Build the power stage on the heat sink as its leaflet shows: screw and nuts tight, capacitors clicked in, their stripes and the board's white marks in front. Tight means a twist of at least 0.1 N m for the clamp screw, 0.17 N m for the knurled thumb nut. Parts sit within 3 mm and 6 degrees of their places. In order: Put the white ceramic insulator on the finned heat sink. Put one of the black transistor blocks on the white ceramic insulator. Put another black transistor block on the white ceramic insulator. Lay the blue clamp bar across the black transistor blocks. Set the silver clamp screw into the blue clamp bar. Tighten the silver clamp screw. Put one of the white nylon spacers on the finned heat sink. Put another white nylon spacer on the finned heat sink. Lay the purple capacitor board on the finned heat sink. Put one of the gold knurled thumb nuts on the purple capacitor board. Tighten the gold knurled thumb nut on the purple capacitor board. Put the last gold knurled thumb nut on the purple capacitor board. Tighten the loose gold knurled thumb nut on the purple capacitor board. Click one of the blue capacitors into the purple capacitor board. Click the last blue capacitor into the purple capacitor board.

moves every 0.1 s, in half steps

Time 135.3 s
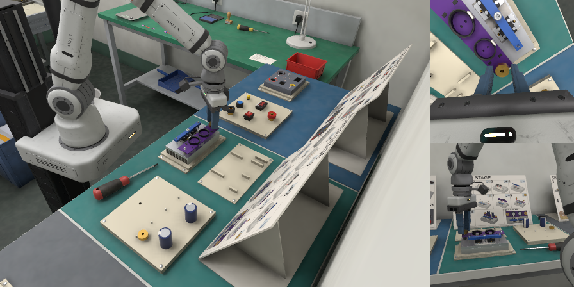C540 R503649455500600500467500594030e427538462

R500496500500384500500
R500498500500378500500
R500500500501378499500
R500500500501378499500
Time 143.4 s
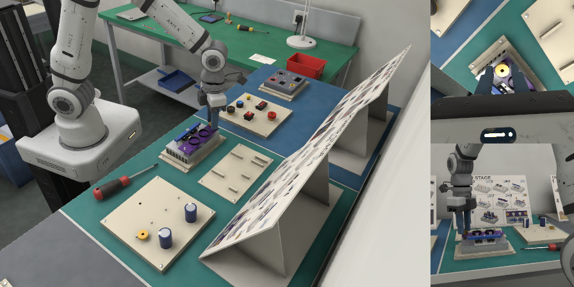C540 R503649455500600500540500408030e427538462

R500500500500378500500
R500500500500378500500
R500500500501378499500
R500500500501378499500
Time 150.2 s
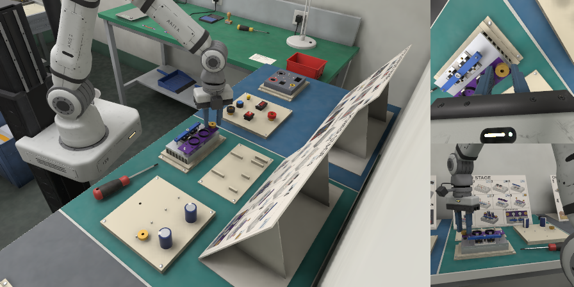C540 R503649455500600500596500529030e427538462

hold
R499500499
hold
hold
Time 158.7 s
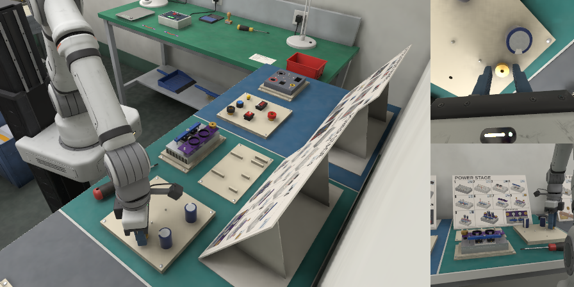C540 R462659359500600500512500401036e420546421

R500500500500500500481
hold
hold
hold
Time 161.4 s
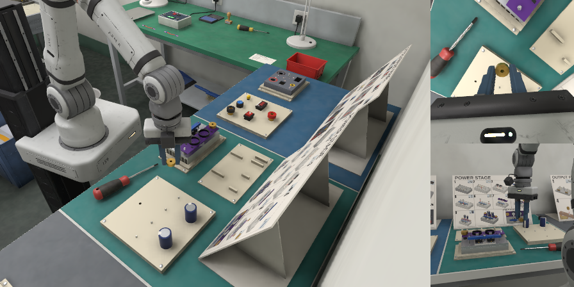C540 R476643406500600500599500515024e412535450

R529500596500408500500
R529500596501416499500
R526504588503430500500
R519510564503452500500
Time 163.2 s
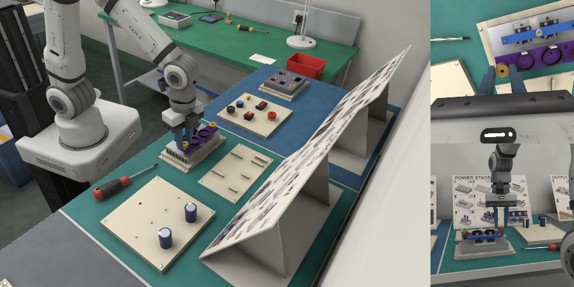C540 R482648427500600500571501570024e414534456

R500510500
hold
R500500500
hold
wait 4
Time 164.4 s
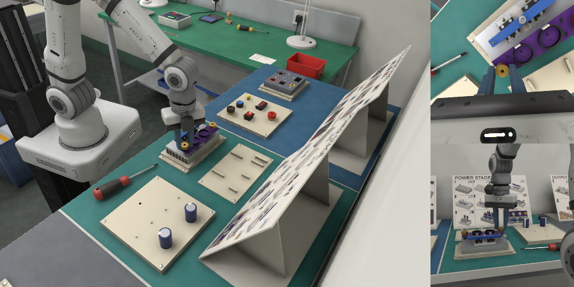C540 R482648427500600500596500527024e414534456

R500500503500622500500
R501500501500622500500
R500500500500624500500
R500500500500624500500
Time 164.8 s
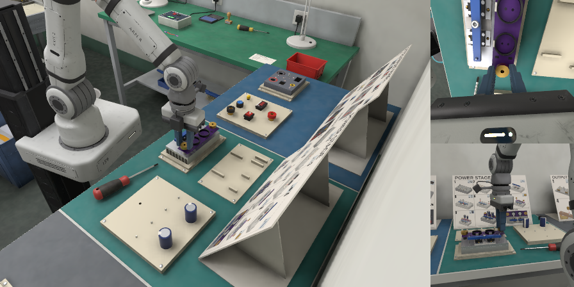C540 R483648427500600500584500446024e414534456

R500500500500622500500
R500500500500622503500
R499500501500622503500
R499500501500622500500
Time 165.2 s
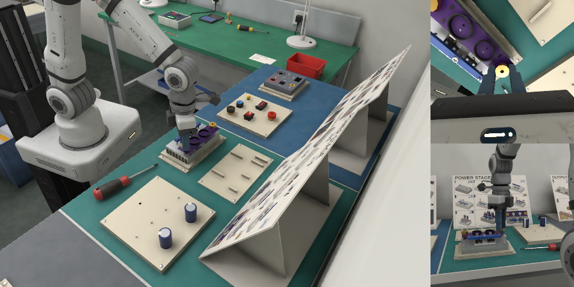C540 R483648427500600500515500401023e414534456

R499500501500622500504
R499500501500622500500
R499500501501622501500
R499500501500622500500
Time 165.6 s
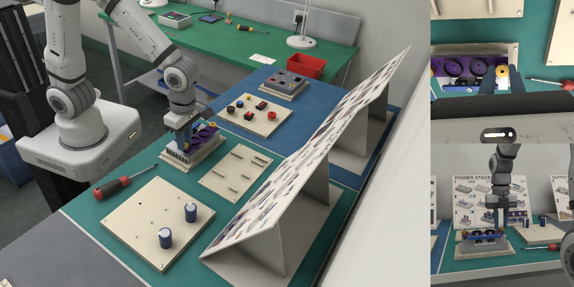C540 R483649427500600500436500423022e414534456

R500500503500622500500
R500500503500622500500
R500500503501622501500
R500500503501622501500
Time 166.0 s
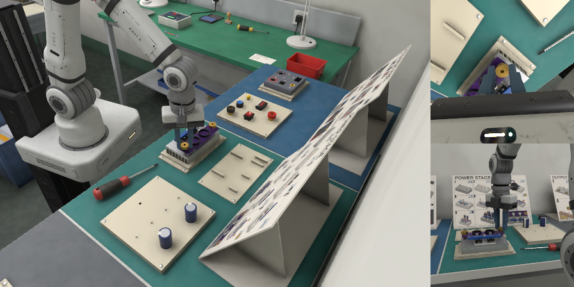C540 R482649427500600500400500497022e414534456

R500500503501622501500
R500500503500622500500
R500500503500624500500
R501500501500624500500
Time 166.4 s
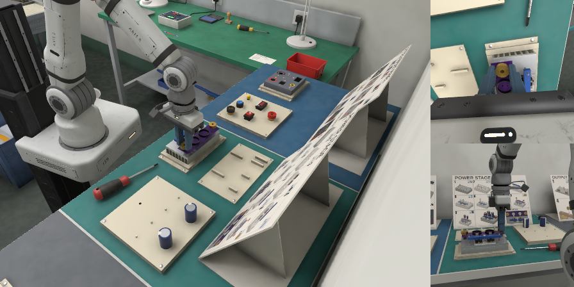C540 R482649427500600500431500573022e414534456

R501500501501622501500
R501500501500614500510
R501500501500576500508
R501500501500532500500
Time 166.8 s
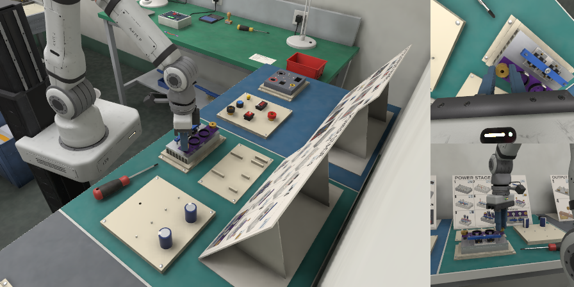C540 R482649427500600500498500600025e414534456

hold
R500500500500492500500
R500498500500452500500
R500498500500410500500
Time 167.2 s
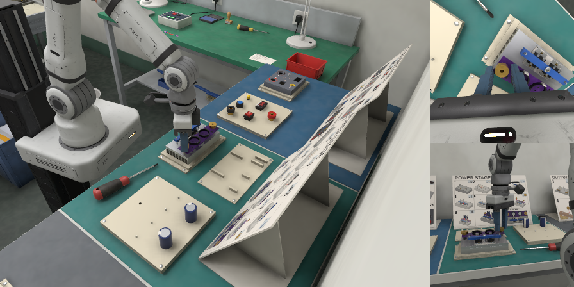C540 R482649428500600500489500599030e414534456

R500498500500384500500
R500500500501378499500
R500500500501378499500
R499500499500378500500
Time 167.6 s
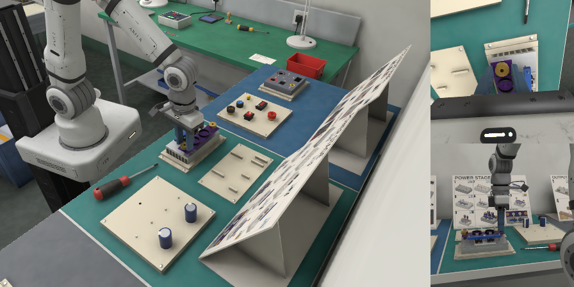C540 R483649428500600500420500560030e414534456

R500498500500378500500
R500500500500378500500
R500500500501378499500
R500500500500378500500
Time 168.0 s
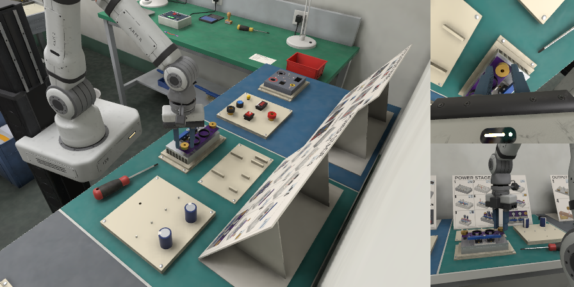C540 R483649428500600500402500480030e414534456

R500498500500378500500
R500500500500378500500
R500500500501378499500
R500500500500378500500
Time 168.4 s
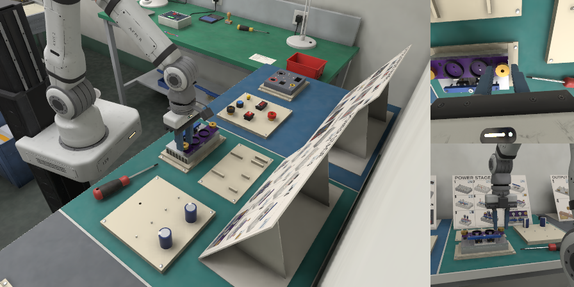C540 R483648428500600500450500413030e414534456

R500500500500378500500
R500500500500378500500
R500500500500378500500
R500498500500378500500
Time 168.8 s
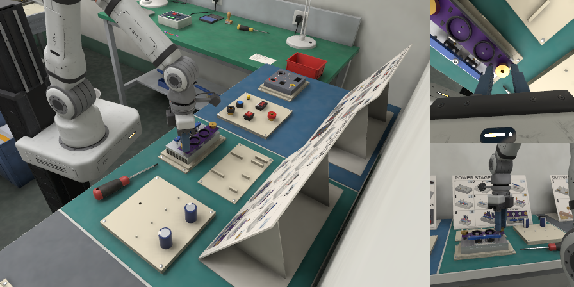C540 R483649427500600500532500405030e414534456

R500500500500376500500
R500500500500378500500
R500500500501378499500
R500498500501378499500
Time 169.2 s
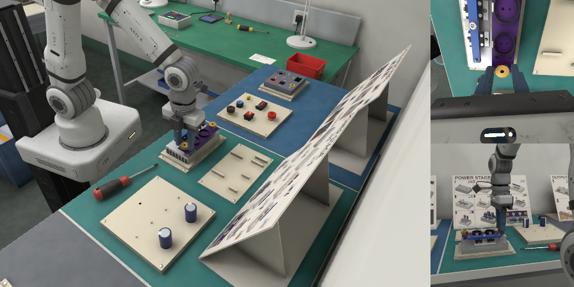C540 R483649428500600500592500461030e414534456

R499500499500378500500
R500500500500378500500
R499500501500378500500
R500500500501386499486
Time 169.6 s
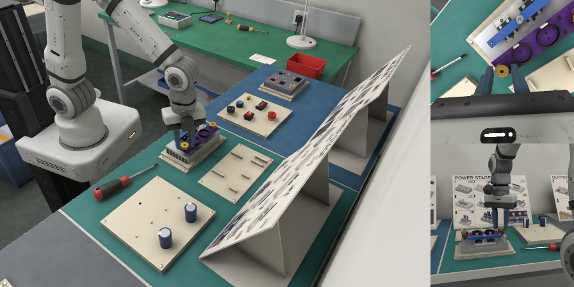C540 R483649428499600500590500543030e414534456

R500502500501424499500
R500502500500468500500
hold
hold
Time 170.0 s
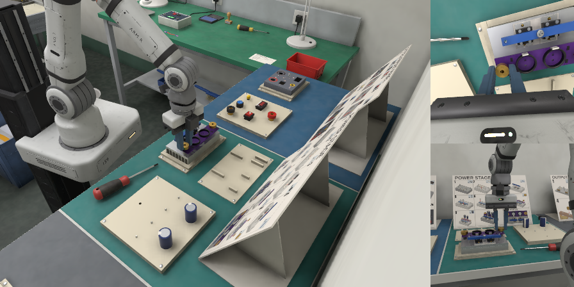C540 R482649427500600500571500570022e414534456

hold
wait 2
R500500500500546500500
R500500500500594500500
R500500500500620500500
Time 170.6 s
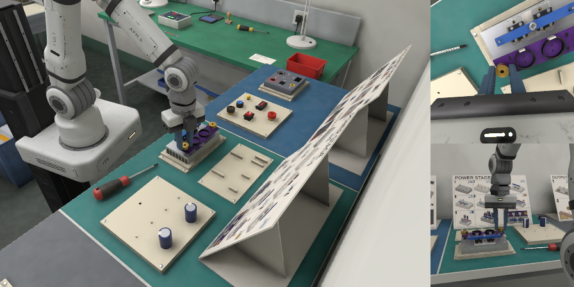C540 R483649427500600500589500546022e414534456

R500500500500622500500
R500500500499622501500
R499500501499622501500
R499500501499622501500
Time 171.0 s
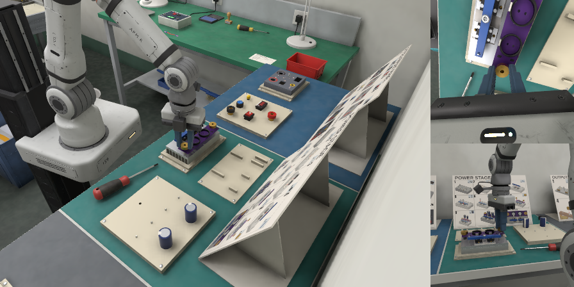C540 R483649427500600500594500465022e414534456

R499500501500624500500
R500500500500622500500
R500500500500622500500
R500500500500622500500
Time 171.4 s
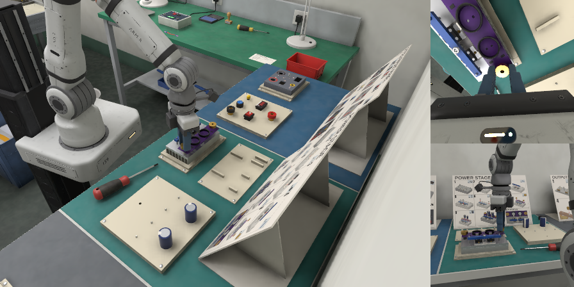C540 R483649427500600500536500407022e414534456

R499500501500624500500
R499500501500622500500
R499500501501622501500
R499500501501622501500
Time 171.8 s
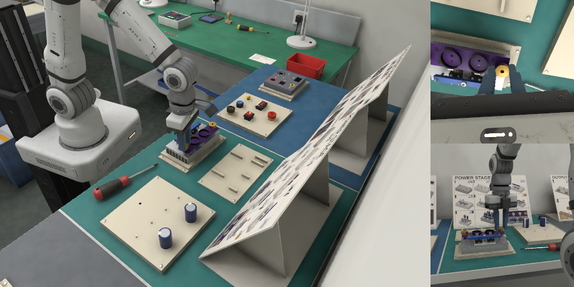C540 R483649427501600500454500411022e414534456

R499500501500622503500
R499500501499622501500
R499500501500622500500
R499500501500622500500
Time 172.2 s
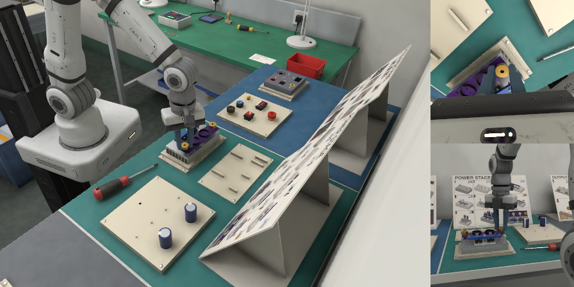C540 R482649427500600500403500476022e414534456

R499500501500622500500
R499500501500624500500
R500500503500624500500
R501500501500622500500
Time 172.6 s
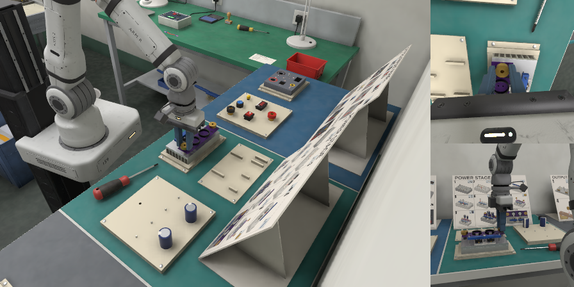C540 R482649427500600500418501557022e414534456

R501500501500622500500
R501500501500622500500
R501500501500614500510
R501500501500576500508
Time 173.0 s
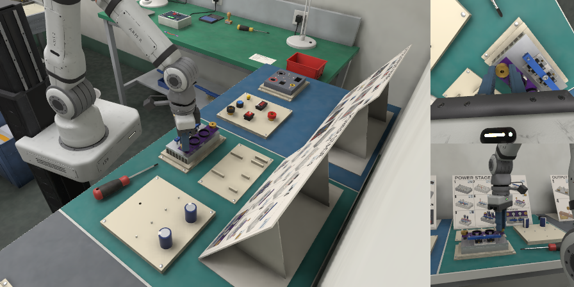C540 R482649427500600500486500599023e414534456

hold
hold
R499498499500492500500
R499498499500454500500
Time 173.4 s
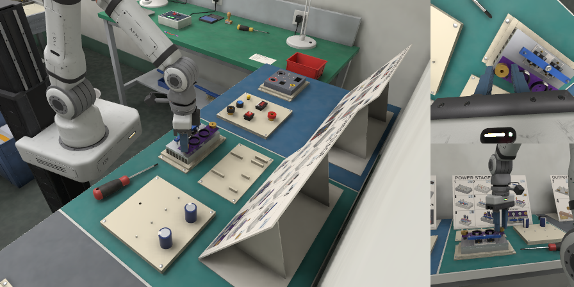C540 R482649428500600500499500600030e414534456

R500496500500410500500
R500496500500384500500
R500498500500378500500
R500500500501378499500
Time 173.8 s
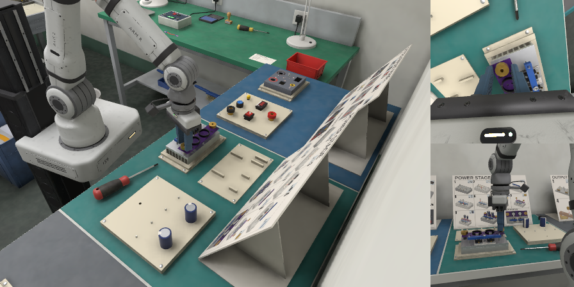C540 R482648427500600499435501576030e414534456

R500500500503378500500
R500500500500378500500
R500500500500376500500
R500500500500376500500
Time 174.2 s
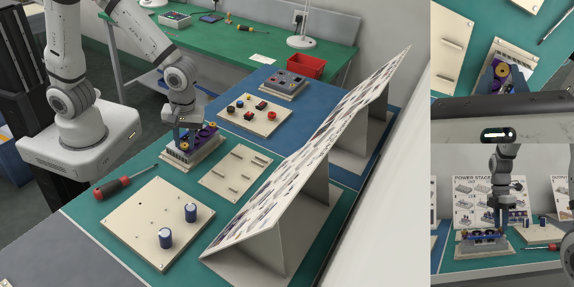C540 R482649428500600500400500501030e414534456

R500500500500378500500
R500500500500378500500
R499498501501378499500
R500498500501378499500
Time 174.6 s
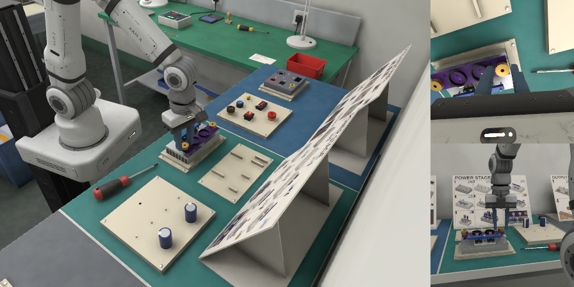C540 R482648428500600500433500426030e414534456

R500500500500378500500
R500500500500378500500
R500500500500378500500
R500500500500378500500
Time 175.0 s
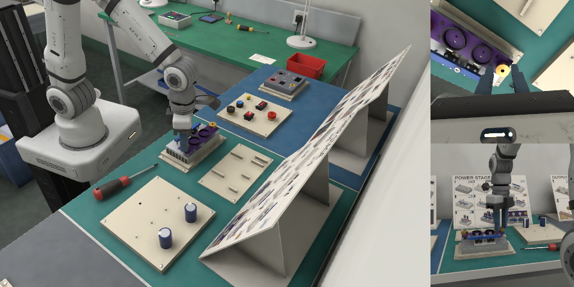C540 R482648428500600500501500400030e414534456

R500500500500378500500
R500500500500378500500
R499500499501378499500
R500500500501378499500
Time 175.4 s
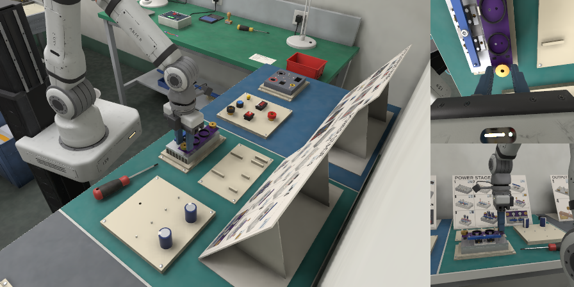C540 R482649428500600500582500442030e414534456

R500498500500378500500
R500498500500378500500
R500500500500378500500
R500502500501378499500
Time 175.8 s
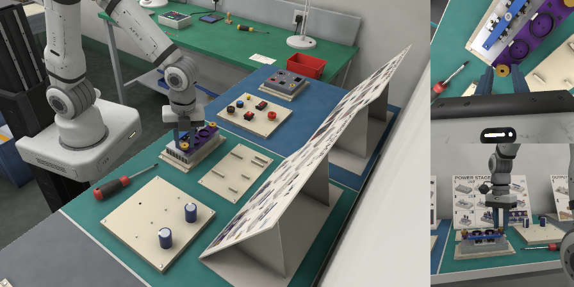C540 R482648427499600500597501523030e414534456

R500502500501384499486
R500500500501424499500
hold
R500500500
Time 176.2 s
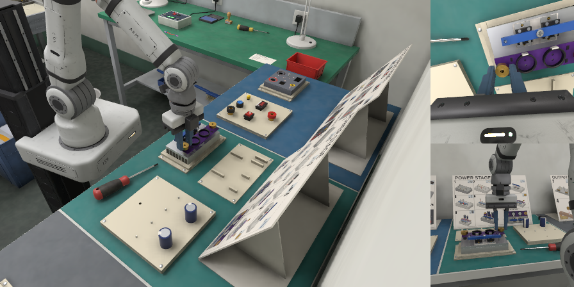C540 R482649427500600500571500570024e414534456

hold
R500500500500500500500
hold
R500500500500500500504
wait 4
R500500500500546500500
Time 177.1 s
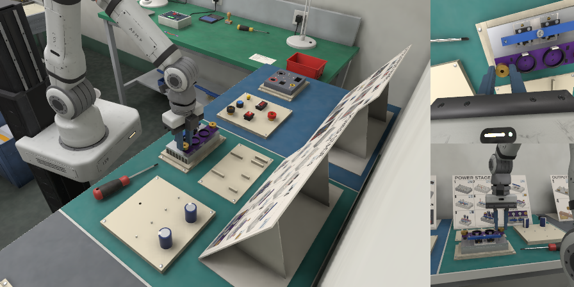C540 R482649427500600500572500569023e414534456

R500500500499594501500
R500500500499620501500
R500500500499622501500
R500500500500622500500
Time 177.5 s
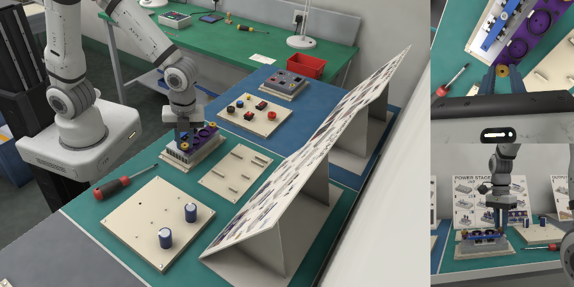C540 R482649428500600500600500495023e414534456

R500500500500622500500
R500500500499622501500
R500500500499622501500
R500500500499622501500
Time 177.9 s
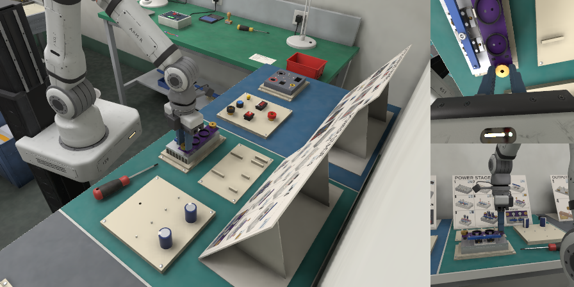C540 R483649427500600500563500422023e414534456

R500500500500624500500
R499500501500624500500
R499500501500622500500
R499500501500622500500
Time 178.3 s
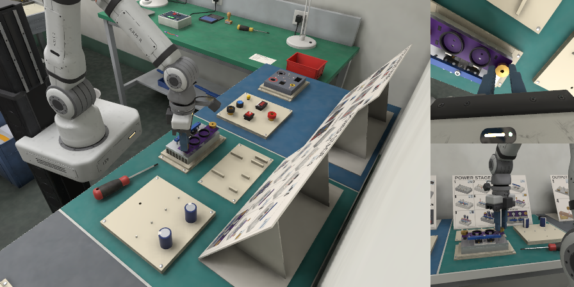C540 R483649427500600500494500400023e414534456

R499500501500622500500
R499500501500622500500
R499500501501622501500
R499500501501622501500
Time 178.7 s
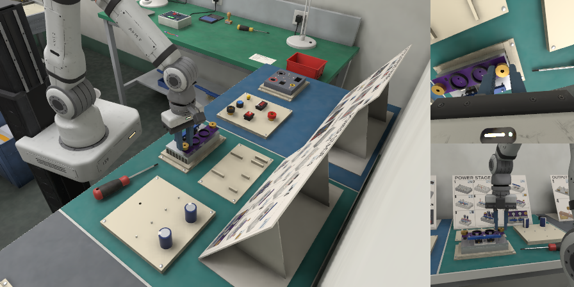C540 R482649427500600500415500447023e414534456

R499500501501622501500
R499500501499622501500
R499500501499622501500
R500500500500622500500
